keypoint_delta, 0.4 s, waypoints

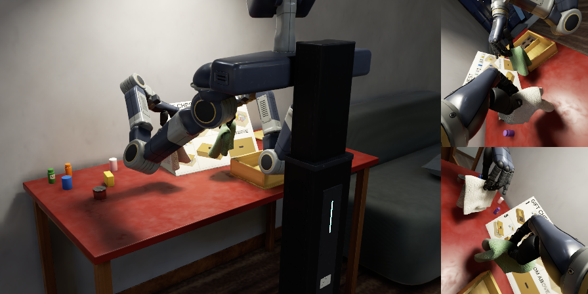R 4 481 1724, -19 97 12, -93 -22 30, 6, tips 11 25 123, 20 45 124, 7 47 125, -13 48 122, -28 88 110. L -172 480 1625, 13 99 9, -80 15 -58, 5, tips 16 -30 125, 21 -51 126, 3 -49 126, -13 -47 122, -28 -88 110. Base. Camera 1452, 0 31 95, 100 0 0

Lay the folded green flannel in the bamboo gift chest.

R499500498497499502507501498t507529489i498485492m499491495r500499499l500500500 L500499497504500505496501499t503466486i498521490m502510494r500500500l500499500 B523457501
